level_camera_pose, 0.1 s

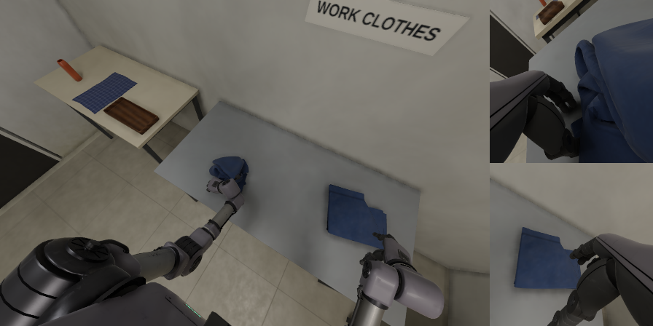R 453 663 -11, 0 100 0, 72 0 69, 96, tips 15 -12 123, 26 105 124, 5 106 125, -16 106 122, -40 102 103. L -149 917 304, 0 100 0, 85 0 -52, 50, tips 15 -15 124, 23 -80 125, 5 -79 125, -14 -80 122, -35 -80 109. Base. Head 31 63. Camera 935, 0 89 45, 100 0 0
R613666247500600500572500569096t500500500i500500500m500500500r500500500l500500500 L463729326500600500585500448050t500500500i500500500m500500500r500500500l500500500 B500500500 E500500

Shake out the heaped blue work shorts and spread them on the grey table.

L463730326500600500585500448050m500501500
